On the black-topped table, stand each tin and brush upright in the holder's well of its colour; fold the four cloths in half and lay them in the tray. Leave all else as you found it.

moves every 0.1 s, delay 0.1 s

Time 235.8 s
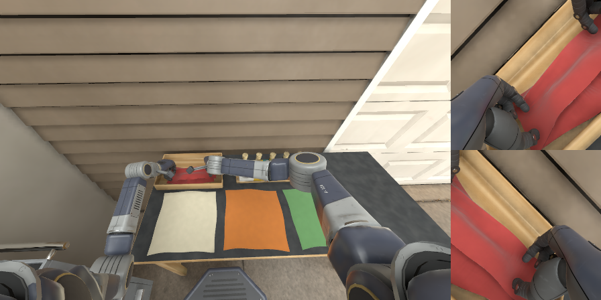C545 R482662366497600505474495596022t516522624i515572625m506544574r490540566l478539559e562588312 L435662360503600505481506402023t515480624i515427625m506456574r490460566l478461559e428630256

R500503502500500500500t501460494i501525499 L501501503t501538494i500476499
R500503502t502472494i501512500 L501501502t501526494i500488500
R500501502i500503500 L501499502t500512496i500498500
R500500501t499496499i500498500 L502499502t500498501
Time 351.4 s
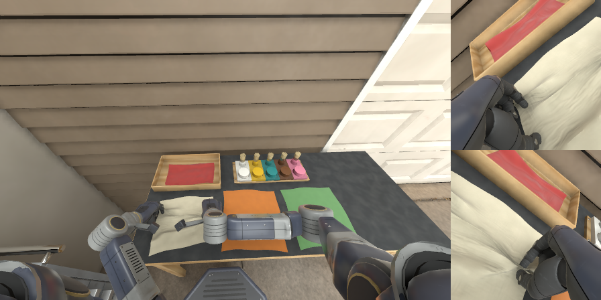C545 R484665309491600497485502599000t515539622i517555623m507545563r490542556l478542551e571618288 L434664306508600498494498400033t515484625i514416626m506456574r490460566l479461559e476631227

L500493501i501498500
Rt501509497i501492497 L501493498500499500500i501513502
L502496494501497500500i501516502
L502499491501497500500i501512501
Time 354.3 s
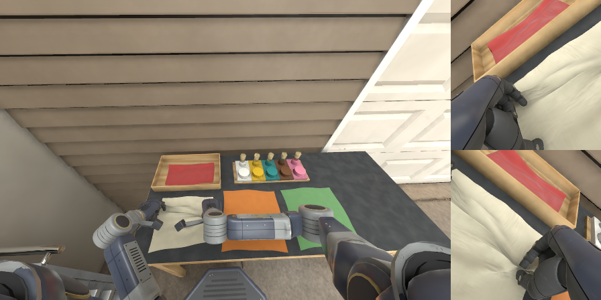C545 R484665309491600497485502599000t515539623i517554623m507545562r489543556l478542551e571618288 L435664308508600499497499400037t515489624i515418625m506456574r490460566l479461559e476631226

hold
hold
L500503499i501500500
Lt500499500
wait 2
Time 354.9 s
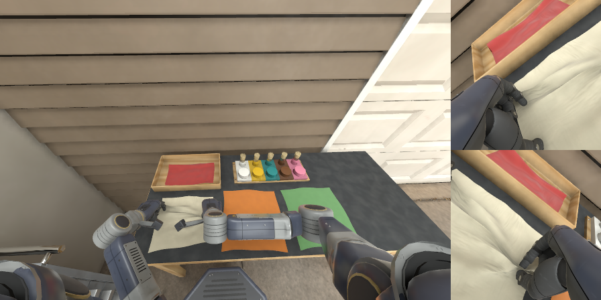C545 R484665309491600497485502599000t515539623i517554623m507545562r489543556l478542551e571618288 L435664308508600499497499400037t515489624i515418625m506456574r490460566l479461559e476631226

L501503499499500500500t500495500i500505500
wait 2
Lt500496500i500505500
hold
Lt500496500i500501500
Lt500495500
hold
Li501501501
L500504499i501505500
Lt501490499i502512500m500500497r500499498l500500498
L500503498t501483497i502518497r500500497
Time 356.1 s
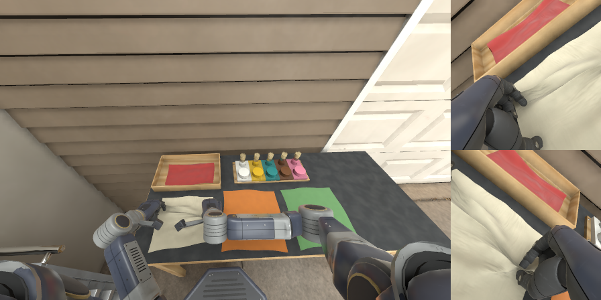C545 R484665309491600497485502599000t515539623i517554623m507545562r489543556l478542551e571618288 L435664308508600499497499400033t515486625i515419625m506456574r490460566l479461559e476631226

Lt501482497i502519497m500500497l501500497
Lt501486497i502518497m500500497r500500497
L501502498t500490498i501513498m500500497r500500497l501499498
L501502499t500491498i500510498m500500497l501500498
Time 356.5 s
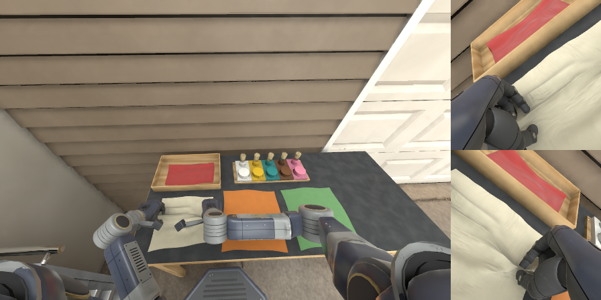C545 R484665308491600496485502599000t515538623i517554623m507545562r489543556l478542551e571618288 L435665308508600499497499400007t516468622i517437623m506456570r490460562l479461556e476630226

L500503499t500492499i500508499m500500497r500500497l500500498
Lt500493499i500507499m500500497l500500498
L500503498i501507499m500500497r500499497l500500498
Lt500493499i501508498m500500497l500499498
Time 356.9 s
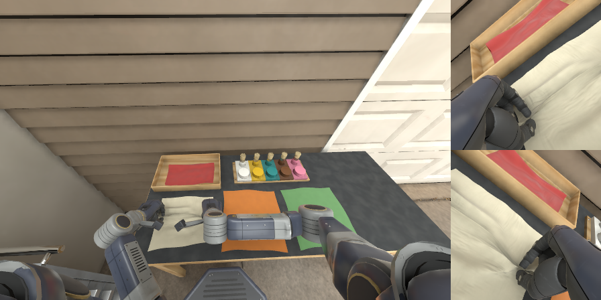C545 R484665308491600497485502599000t515539623i517554623m507545562r489543556l478542551e571618288 L436665308508600499497499400000t516461621i516443623m507456566r490460559l479460553e476630226

Lt500493498i501508498m500499498r500499498
L500504498t500492498i501509498m500499498l500499499
Lm500499499r499499499l500499499
Lt500491497i501510497
Li502510497r500499499l500499499
L499504498t501490497r500498499
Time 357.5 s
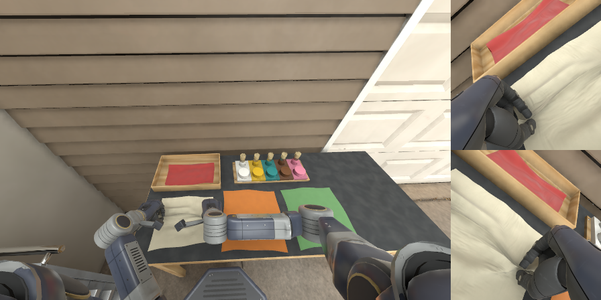C545 R484665309491600497485502599000t515539623i517554623m507545562r489543556l478542551e571618288 L436665308508600499497499400000t516461622i516444623m507455563r490458557l478459551e476630226

hold
Li501511496
Lt500489496i501511496
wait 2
R500499499 L499501498
R500496499 L499498497t500490497i502510497
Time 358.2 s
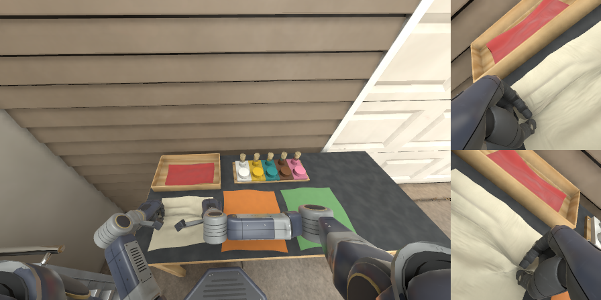C545 R484665309491600497485502599000t515539623i517554623m507545562r489543556l478542551e571618288 L435665308508600499497499400000t516461622i516445624m507455563r490457556l478458551e476631226

R500492500501500500500 L500494498500501500500
R500488500 L500490498
R500487499501500500500 L500487498500501500500
R500486499 L500486499500501500500i501510496
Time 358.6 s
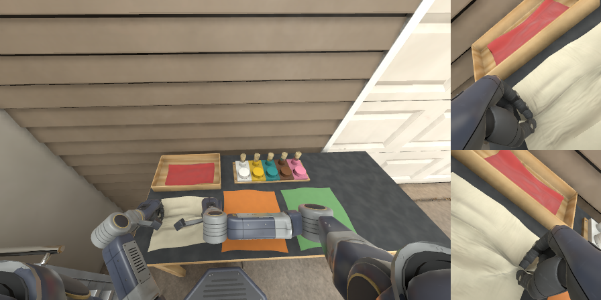C545 R484662308491600497485502599000t515539623i517554624m507545562r489543556l478542551e571618288 L436662307509600499496499400000t517460623i517445624m507455563r490457556l478458551e475631226

R500485500501500499500 L500485500500502500500
R500483501 L500483500
R500481501501500500500e498494508 L499481500
R500479501e498493509 L500480500
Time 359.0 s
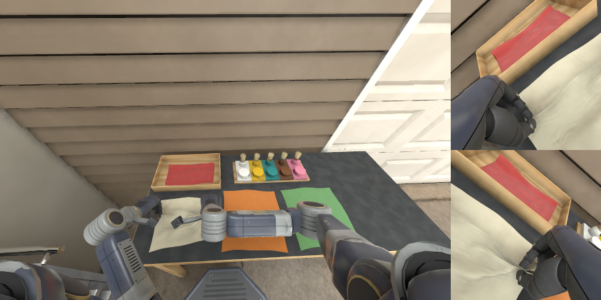C545 R484655309492600498485501599000t515539623i517554624m507545562r489543556l478542551e570617290 L435655308508600498494499400000t517460623i516445624m507455563r490457556l478458551e471632227

R500478502e497493509 L500478501
R501477502 L499477501
R500477502 L499476501
R500476503 L500476502
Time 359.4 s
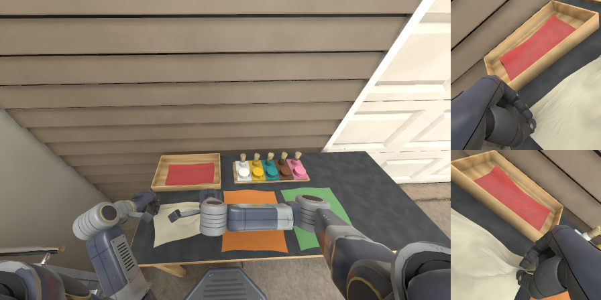C545 R484646310492600499485500599000t515539623i517554624m507545562r489543556l478542551e568614294 L435646308508600498494499400000t517460623i516445624m507455563r490457556l478458551e464634229

R500476504 L500476503
R500476505 L500476505
R500477508e495488512 L499477508
R500478510 L499479510
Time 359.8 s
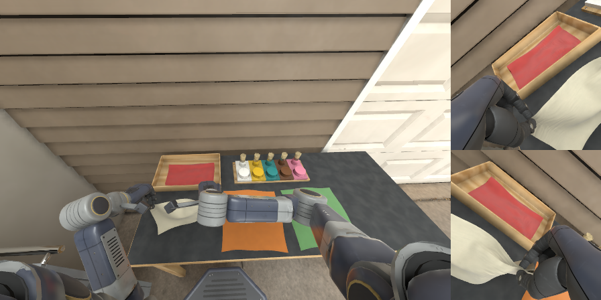C545 R484635312492600499485500599000t515539623i517554624m507545562r489543556l478542551e565611297 L435636310508600498494499400000t517460623i516445624m507455563r490457556l478458551e451636234

R500481513 L499482512
R500484514 L499484514
R500487514 L500486514
R500489514 L500488514501500499500e476493514
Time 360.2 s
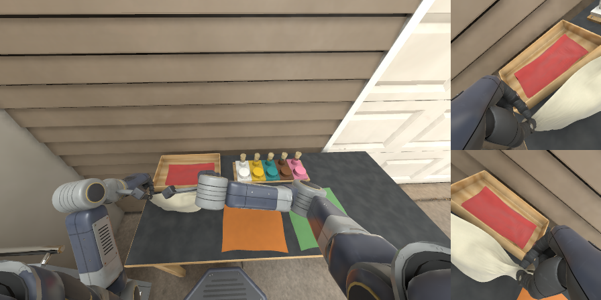C545 R484627318492600499485500599000t515539623i517554624m507545562r489543556l478542551e564606302 L434627316508600498494498400000t517460623i516445624m507455563r490457556l478458551e436634242

R500490513 L500491513
R500491512 L500492512
R500493511 L500492511
R501493510 L500493509
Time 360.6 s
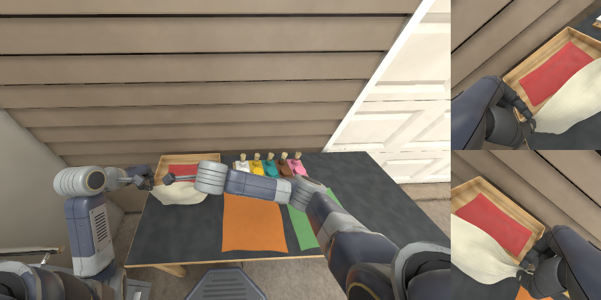C545 R483622324492600499485500599000t515539623i517554624m507545562r489543556l478542551e563603304 L434623322509600498494499400000t517460623i516445624m507455563r490457556l478458551e427631248

R501494508 L500494507
R501495506 L500495506
hold
L501499500
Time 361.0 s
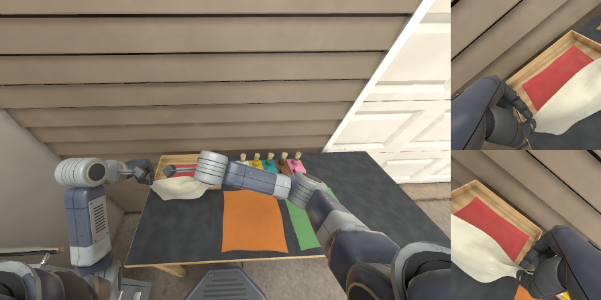C545 R483620328492600499485500599000t515539623i517554624m507545562r489543556l478542551e563601305 L434621326509600499494499400000t517460623i516445624m507455563r490457556l478458551e423629252

R501499499 L501499499
Re502497502
hold
hold
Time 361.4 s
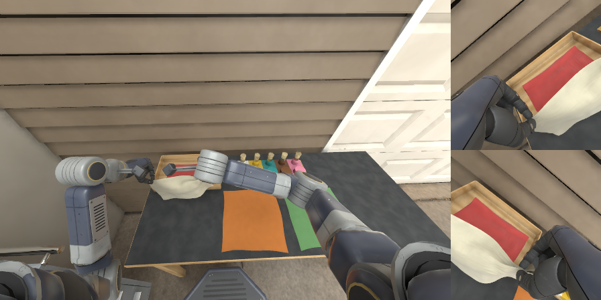C545 R483620328492600499485500599000t515539623i517554624m507545562r489543556l478542551e563601305 L434621326509600499494499400000t517460623i516445624m507455563r490457556l478458551e423629252

hold
hold
hold
R501500498
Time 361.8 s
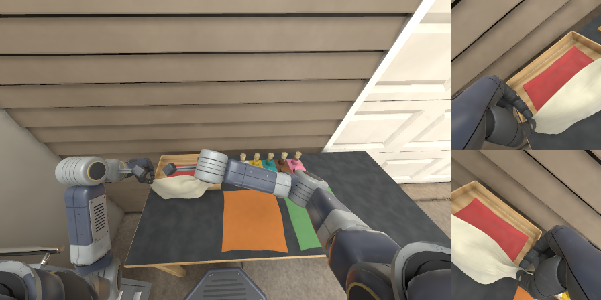C545 R483620328492600499485500599000t515539623i517554624m507545562r489543556l478542551e563600305 L434621326509600499494499400000t516460623i516445624m507455563r490457556l478458551e423629252

hold
hold
hold
hold
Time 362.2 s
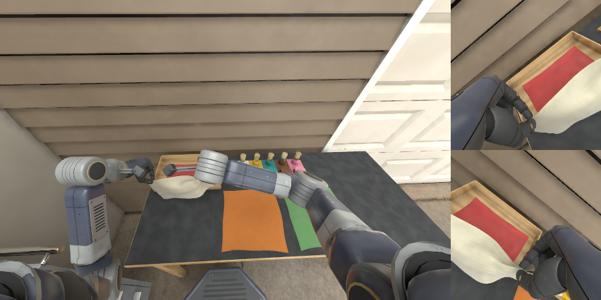C545 R483620328492600499485500599000t515539623i517554624m507545562r489543556l478542551e563600305 L434621326509600499494499400000t516460623i516445624m507455563r490457556l478458551e423629252

hold
hold
hold
hold
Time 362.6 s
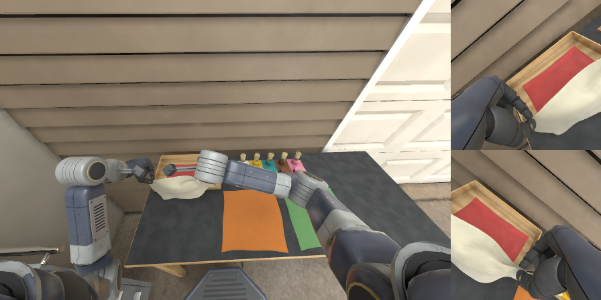C545 R483620328492600499485500599000t515539623i517554624m507545562r489543556l478542551e563600305 L434621326509600499494499400000t516460623i516445624m507455563r490457556l478458551e423629252

hold
hold
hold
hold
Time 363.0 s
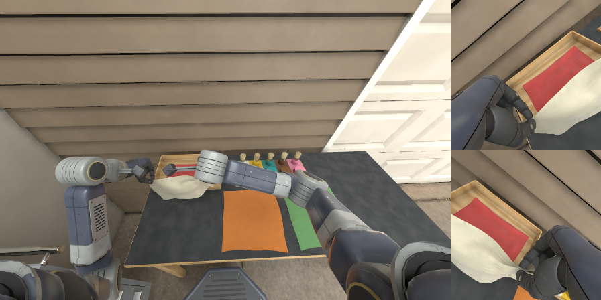C545 R483620328492600499485500599000t515539623i517554624m507545562r489543556l478542551e563600305 L434621326509600499494499400000t516460623i516445624m507455563r490457556l478458551e423629252

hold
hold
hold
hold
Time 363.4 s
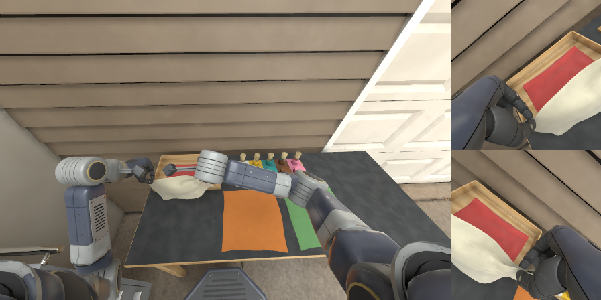C545 R483620328492600499485500599000t515539623i517554624m507545562r489543556l478542551e563600305 L434621326509600499494499400000t516460623i516445624m507455563r490457556l478458551e423629252

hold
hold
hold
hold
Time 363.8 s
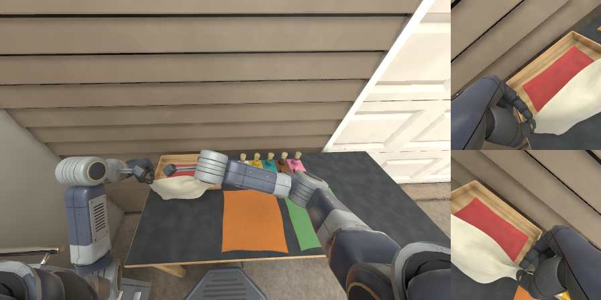C545 R483620328492600499485500599000t515539623i517554624m507545562r489543556l478542551e563600305 L434621326509600499494499400000t516460623i516445624m507455563r490457556l478458551e423629252

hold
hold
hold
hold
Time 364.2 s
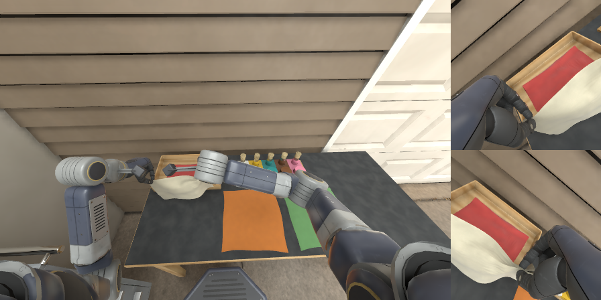C545 R483620328492600499485500599000t515539623i517554624m507545562r489543556l478542551e563600305 L434621326509600499494499400000t516460623i516445624m507455563r490457556l478458551e423629252

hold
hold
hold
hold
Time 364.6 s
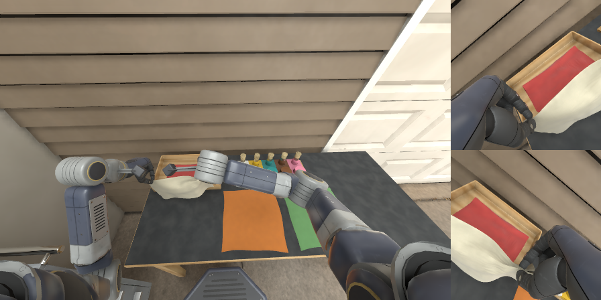C545 R483620328492600499485500599000t515539623i517554624m507545562r489543556l478542551e563600305 L434621326509600499494499400000t516460623i516445624m507455563r490457556l478458551e423629252

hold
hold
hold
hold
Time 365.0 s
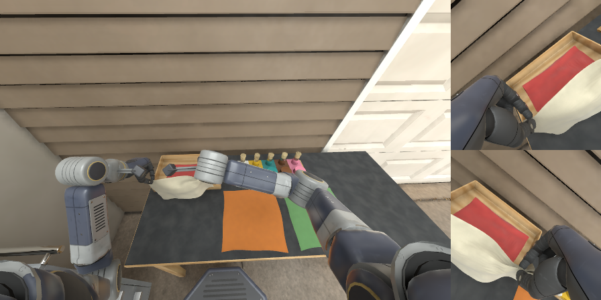C545 R483620328492600499485500599000t515539623i517554624m507545562r489543556l478542551e563600305 L434621326509600499494499400000t516460623i516445624m507455563r490457556l478458551e423629252

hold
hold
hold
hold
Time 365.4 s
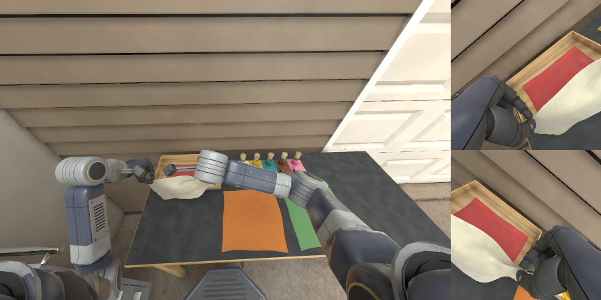C545 R483620328492600499485500599000t515539623i517554624m507545562r489543556l478542551e563600305 L434621326509600499494499400000t516460623i516445624m507455563r490457556l478458551e423629252

R501497504 L500496504500500501500
R501494510 L500493510
R501492515500499500500 L500491514
R501491517500499501500 L500491516501500500500
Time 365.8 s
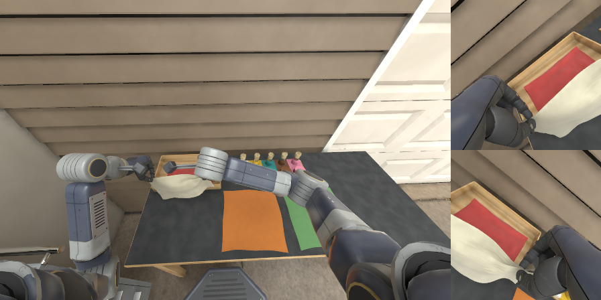C545 R483619330492600499485500599000t515539623i517554624m507545562r489543556l478542551e563600306 L433619328508600499494499400000t516460623i516445624m507455563r490457556l478458551e421627255

R501492520 L500491519
R501493522 L500492522
R500495526501500500500e501490505 L499494526501500500500
R499497529502500501500 L499496529502500500500
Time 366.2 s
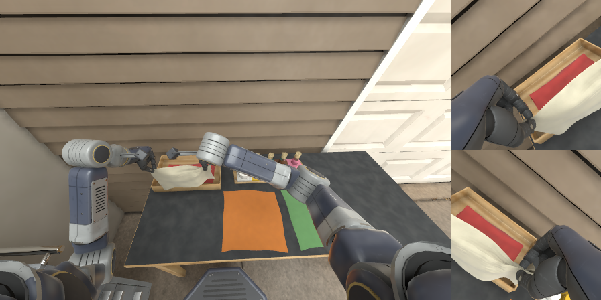C545 R483616339491600498484500599000t515539623i517554624m507545562r489543556l478542551e563597307 L433616337509600499494499400000t516460623i516445624m507455563r490457556l478458551e417623262

R500499531503500501500 L500499530503500500500
R500499532 L500500531
R500500532502500500500 L499500532503500500500e495488516
R499501532502500501500 L499500532
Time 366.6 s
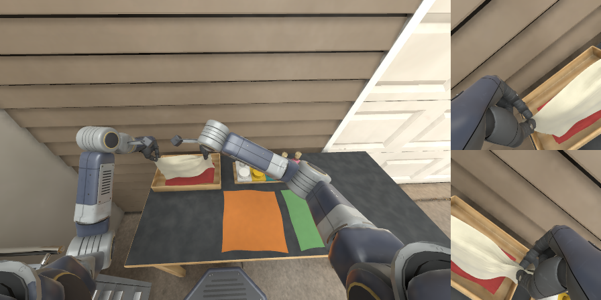C545 R482615353491600501484498599000t515539623i517554624m507545562r489543556l478542551e563594309 L432615351509600501494502400000t516460623i516445624m507455563r490457556l478458551e415618269

R499501530503500501500 L499502530503500500500
R500502528e496492504 L500503528
R500504525502500500500 L500504526502499501500
R500505523502500501500 L500504523503499501500
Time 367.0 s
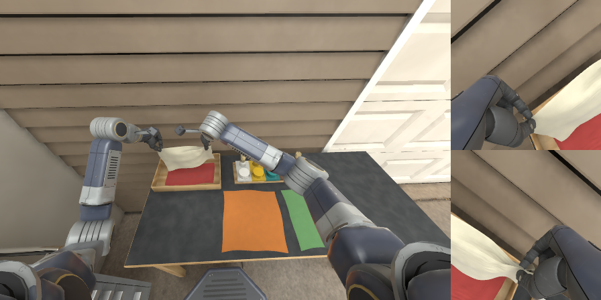C545 R482616367491600503484495599000t515539623i517554624m507545562r489543556l478542551e561591310 L432617365509600504494505400000t516460623i516445624m507455563r490457556l478458551e414613275

R500505519502500501500 L500505519
R500504516 L500504517502500500500
R500504514502500500500 L500503514
R501503512 L501503511502500500500
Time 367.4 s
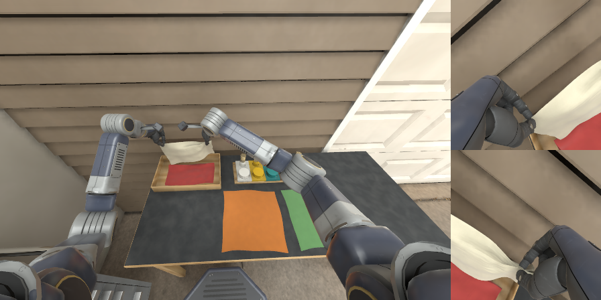C545 R481619377490599505484493599000t515539623i517554624m507545562r489543556l478542551e558589311 L431619375508599507494507400000t516460623i516445624m507455563r490457556l478458551e415610280

R501502509 L501502509
R500501506501500501500 L500502506
L501500503
R501500500501501500500
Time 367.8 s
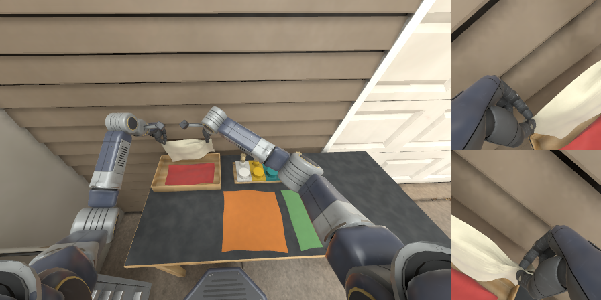C545 R481620381490599507484492598000t515539623i517554624m507545562r489543556l478542551e557589311 L431620379508599508494508401000t516460623i516445624m507455563r490457556l478458551e416610282

hold
hold
hold
hold
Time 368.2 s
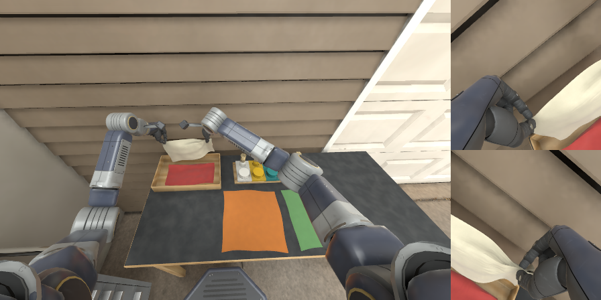C545 R481620382490599507485491598000t515539623i517554624m507545562r489543556l478542551e557589311 L431620379508599508494509401000t516460623i516445624m507455563r490457556l478458551e416610282

hold
hold
L502499498
hold
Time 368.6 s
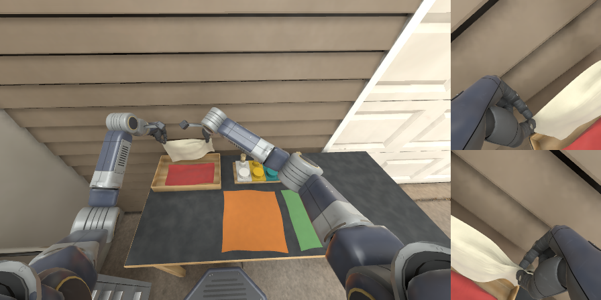C545 R481620382490599507485491598000t515539623i517554624m507545562r489543556l478542551e557589311 L431620379508599508494509401000t516460623i516445624m507455563r490457556l478458551e416610282

hold
hold
hold
hold
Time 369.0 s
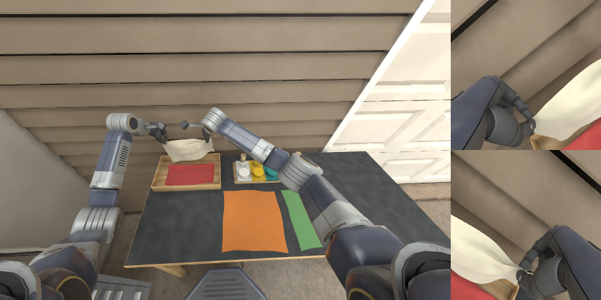C545 R481620382490599507485491598000t515539623i517554624m507545562r489543556l478542551e557589311 L431620379508599508494509401000t516460623i516445624m507455563r490457556l478458551e416610282

hold
hold
hold
hold
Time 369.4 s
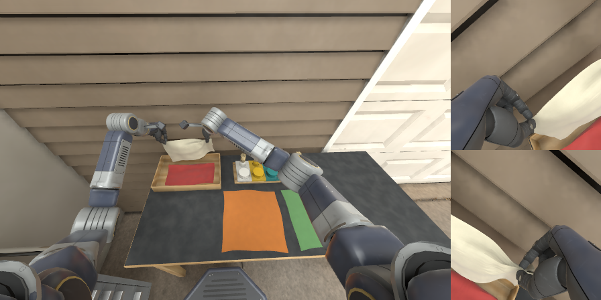C545 R481620382490599507485491598000t515539623i517554624m507545562r489543556l478542551e557589311 L431620379508599508494509401000t516460623i516445624m507455563r490457556l478458551e416610282

hold
hold
hold
hold
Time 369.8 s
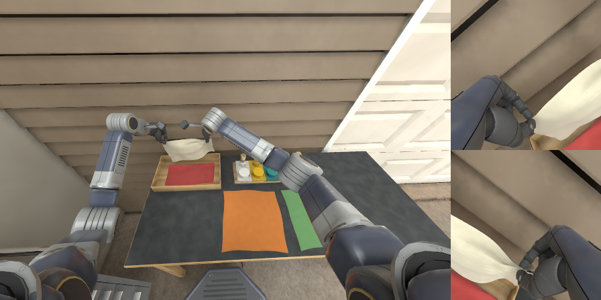C545 R481620382490599507485491598000t515539623i517554624m507545562r489543556l478542551e557589311 L431620379508599508494509401000t516460623i516445624m507455563r490457556l478458551e416610282

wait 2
R501503498 L501503499
R501508499 L501507499
R501511499 L501510499
R501512499 L500511499
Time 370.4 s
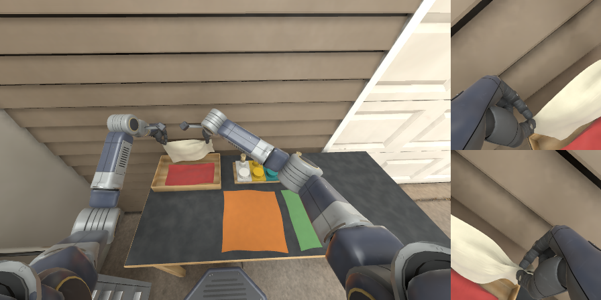C545 R481622382490599507485491598000t515539623i517554624m507545562r489543556l478542551e557590311 L431622379508599508494509401000t516460623i516445624m507455563r490457556l478458551e416610281

R501512499 L500512499
R501512499e501502499 L501513499
R501512497 L501512498
R502512496 L501512498
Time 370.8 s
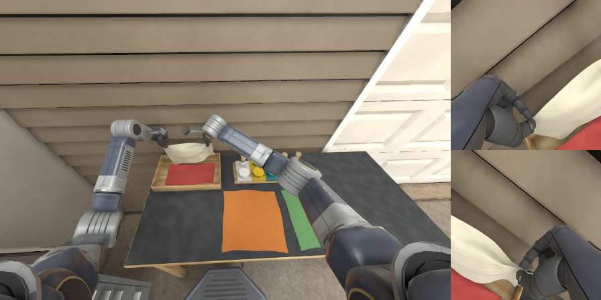C545 R481628382490599507485491598000t515539623i517554624m507545562r489543556l478542551e557592310 L431628379508599508494508401000t516460623i516445624m507455563r490457556l478458551e418613279

R501512495 L501512497
R501511495 L501511496
R501509495 L501509496
R501507495 L501507497
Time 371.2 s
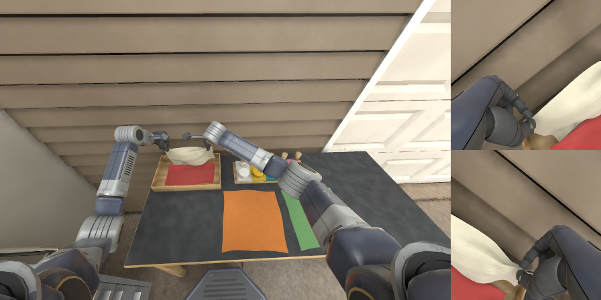C545 R481633380490599507485491598000t515539623i517554624m507545562r489543556l478542551e558595309 L431633378508599508494509401000t516460623i516445624m507455563r490457556l478458551e419615277

R501503497 L500503498
hold
hold
hold
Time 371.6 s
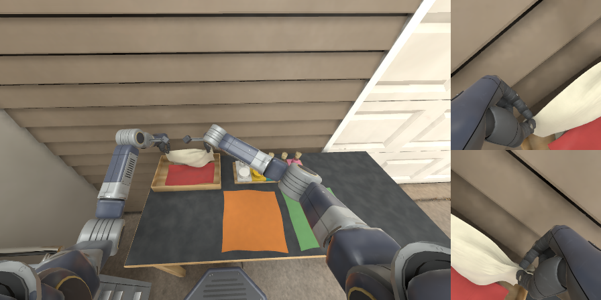C545 R481635379490599507485491598000t515539623i517554624m507545562r489543556l478542551e558596308 L431635378508599508494509401000t516460623i516445624m507455563r490457556l478458551e419616276

hold
hold
hold
hold
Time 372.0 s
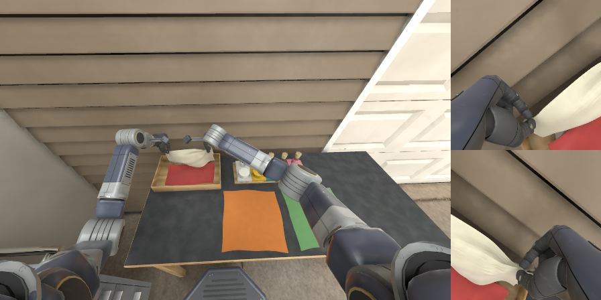C545 R481635379490599507485491598000t515539623i517554624m507545562r489543556l478542551e558596308 L431635378508599508494509401000t516460623i516445624m507455563r490457556l478458551e419616276

hold
hold
hold
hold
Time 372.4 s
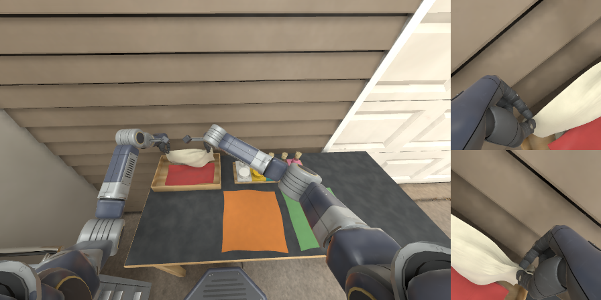C545 R481635379490599507485491598000t515539623i517554624m507545562r489543556l478542551e558596308 L431635378508599508494509401000t516460623i516445624m507455563r490457556l478458551e419616276

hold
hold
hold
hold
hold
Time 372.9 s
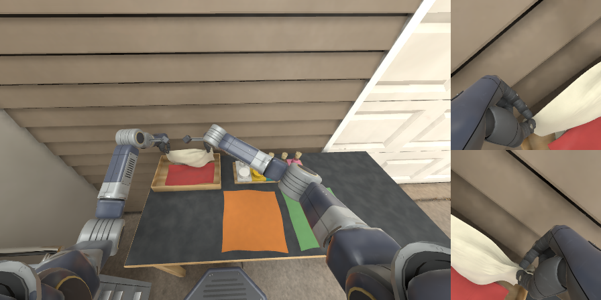C545 R481635379490599507485491598000t515539623i517554624m507545562r489543556l478542551e558596308 L431635378508599508494509401000t516460623i516445624m507455563r490457556l478458551e419616276

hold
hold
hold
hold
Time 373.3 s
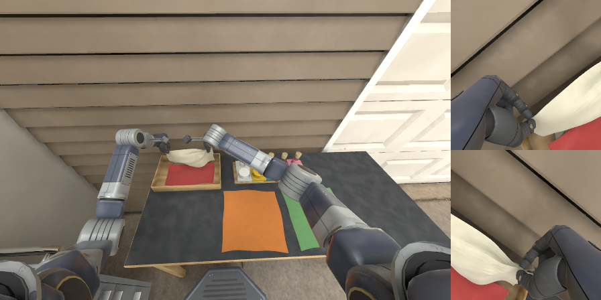C545 R481635379490599507485491598000t515539623i517554624m507545562r489543556l478542551e558596308 L431635378508599508494509401000t516460623i516445624m507455563r490457556l478458551e419616276

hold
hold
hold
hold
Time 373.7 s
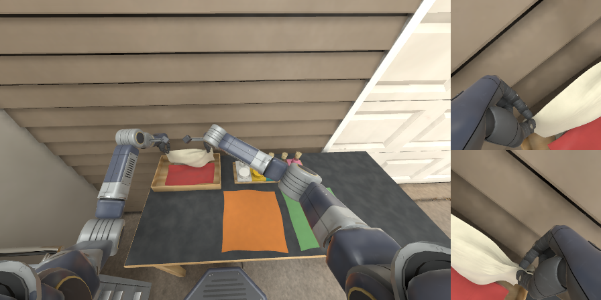C545 R481635379490599507485491598000t515539623i517554624m507545562r489543556l478542551e558596308 L431635378508599508494509401000t516460623i516445624m507455563r490457556l478458551e419616276

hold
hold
R501501494501500500500 L501501494501500500500
R501503490502500500500 L501502490502500500500
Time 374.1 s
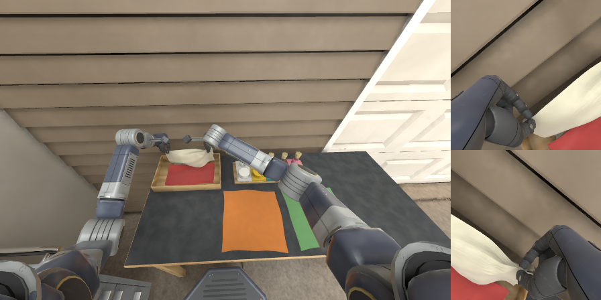C545 R481635379490599508485491598000t515539623i517554624m507545562r489543556l478542551e558596308 L431635378508599508494509401000t516460623i516445624m507455563r490457556l478458551e419617275

R502504487503500501500 L501503486503500500500e500509486
R502504486504500501500 L502504485504500500500
R502507485504500500500 L502505484503500499500
R502507485503500500500 L502506484503500499500
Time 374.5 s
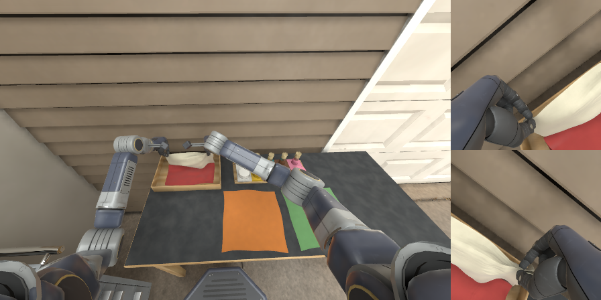C545 R481637375489599512485487598000t515539623i516554624m507545562r489543556l478542551e561600306 L431637373508599512494513401000t516460623i516445624m507455563r490457556l478458551e420621269

R501508485502500501500 L501508485
R501509485 L501509485502501500500
R502509486501500500500e505506495 L501509486
R502509487 L501509486
